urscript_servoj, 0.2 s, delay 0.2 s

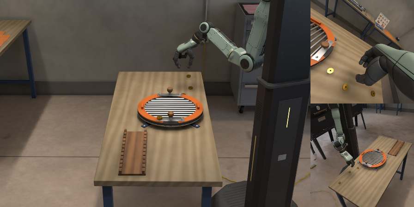R joints -23 6 109 22 -85 -33, 502 273 158, 0 0 -100, 51 86 0, 37, tips 20 28 148, 30 84 150, 8 84 150, -13 48 80. Torso joints 803. Base. Camera -1755 1201 1140, 85 -28 -45, -32 -95 0
servoj([-0.3928, 0.1128, 1.8951, 0.3774, -1.4761, -0.5786])
rq_move(172)
set_thumb([0.020, 0.028, 0.148])
set_index([0.030, 0.084, 0.150])
set_middle([0.008, 0.084, 0.150])
set_ring([-0.013, 0.048, 0.080])
set_torso([0.803])
set_base([0.000, 0.000, 0.0000])

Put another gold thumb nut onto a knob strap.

servoj([-0.2409, 0.2353, 1.7264, 0.3743, -1.4322, -0.6055])
rq_move(171)
set_thumb([0.019, 0.028, 0.148])
set_middle([0.008, 0.085, 0.149])
set_base([0.000, 0.000, -0.0002])
